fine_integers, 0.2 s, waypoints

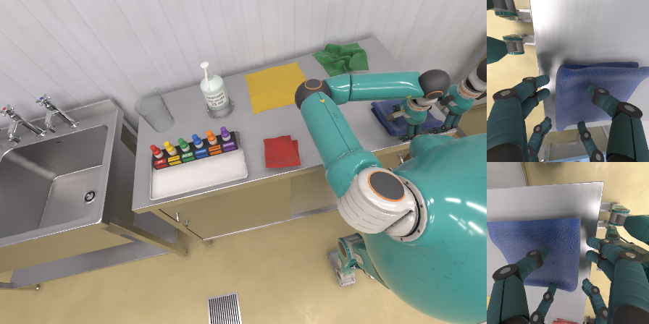R 323 -178 939, 15 13 -98, -99 0 -15, 56, tips 0 -37 145, 12 36 147, -12 36 147. L 325 -76 939, 15 -12 -98, 99 1 15, 55, tips 0 37 145, 12 -35 146, -12 -36 147. Base. Camera -108 434 1665, 53 6 -85, -18 -97 -18
32336,-17781,93890,-20934,20712,-247,5596,0,-3720,14520,1151,3577,14655,-1152,3594,14669,32483,-7590,93901,20857,20865,361,5539,0,3695,14548,1151,-3538,14645,-1152,-3569,14660,0,0,0

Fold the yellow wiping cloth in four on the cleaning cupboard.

31994,-17758,93933,-21010,20805,-117,5652,0,-3695,14518,1152,3620,14662,-1151,3652,14641,32280,-7605,93960,20903,20949,166,5526,0,3706,14546,1152,-3592,14650,-1152,-3581,14666,-4,23,0
